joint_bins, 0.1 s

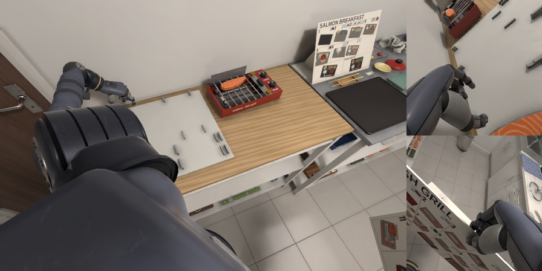R joints -5 124 7 125 93 -68 85, 418 -374 384, -16 14 -98, 73 -65 -21, 0, tips 15 38 125, 21 53 125, 4 50 126, -12 47 121, -27 50 109. L joints -26 48 59 57 83 -85 -87, 208 713 88, 0 0 -100, -93 37 0, 36, tips 15 -11 124, 15 -82 125, 7 -43 74, -10 -40 66, -21 -39 60. Torso joints 848. Base. Head 49 56. Camera 97 54 697, 37 42 -83, 75 -66 0

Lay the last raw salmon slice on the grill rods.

128 128 128 128 128 128 128 0 128 128 128 128 128 128 128 128 128 128 128 128 128 128 128 128 128 128 128 128 128 128 98 128 128 128 128 128 128 128 128 128 128 128 128 128 128 128 128 128 128 134 128 128
